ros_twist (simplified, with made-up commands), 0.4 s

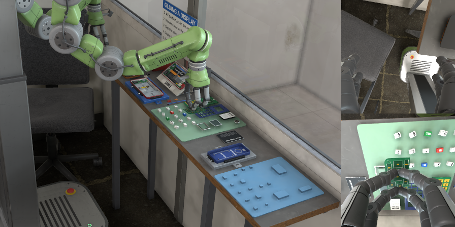R 472 -382 82, 6 -1 -100, 0 100 -1, 0, tips 18 -7 146, 18 9 147, -18 5 146, -18 -5 146. L 352 314 79, 0 0 -100, 12 -99 0, 126, tips 18 74 147, 18 -74 147, -18 -74 147, -18 74 147. Base. Camera -405 -1746 961, 43 76 -49, 88 -47 5

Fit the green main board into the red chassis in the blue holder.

right_twist: {linear: {x: -0.038, y: 0.226, z: 0.001}, angular: {x: 0.00, y: 0.00, z: 0.00}}
right_gripper: {position: 0.000}
right_thumb: {thumb_x: 0.000, thumb_y: 0.000, thumb_z: 0.000}
right_index: {index_x: 0.000, index_y: 0.000, index_z: 0.000}
right_middle: {middle_x: 0.000, middle_y: 0.000, middle_z: 0.000}
right_ring: {ring_x: 0.000, ring_y: 0.000, ring_z: 0.000}
left_twist: {linear: {x: 0.000, y: 0.001, z: 0.000}, angular: {x: 0.00, y: 0.00, z: 0.00}}
left_gripper: {position: 0.126}
left_thumb: {thumb_x: 0.000, thumb_y: 0.000, thumb_z: 0.000}
left_index: {index_x: 0.000, index_y: 0.000, index_z: 0.000}
left_middle: {middle_x: 0.000, middle_y: 0.000, middle_z: 0.000}
left_ring: {ring_x: 0.000, ring_y: 0.000, ring_z: 0.000}
cmd_vel: {linear: {x: 0.000, y: 0.000}, angular: {z: 0.000}}
